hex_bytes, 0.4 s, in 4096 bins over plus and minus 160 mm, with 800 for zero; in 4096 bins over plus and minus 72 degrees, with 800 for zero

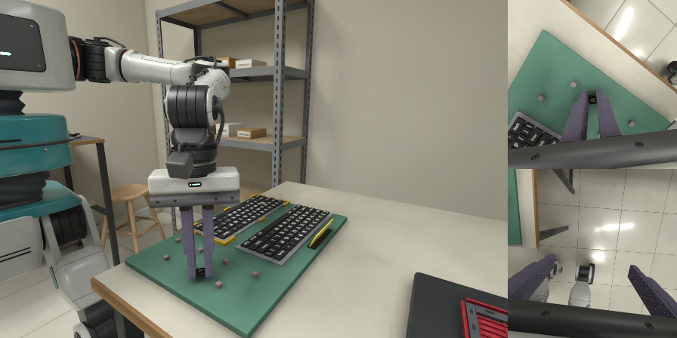R -370 32 205, 0 100 0, -63 0 -77, 128. L -88 265 385, 0 100 0, -99 0 -17, 15. Base. Camera 1049, 0 24 97, 100 0 0

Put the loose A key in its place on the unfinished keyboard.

8008008008008008000005A26B77408017FD8C7FFF800800800
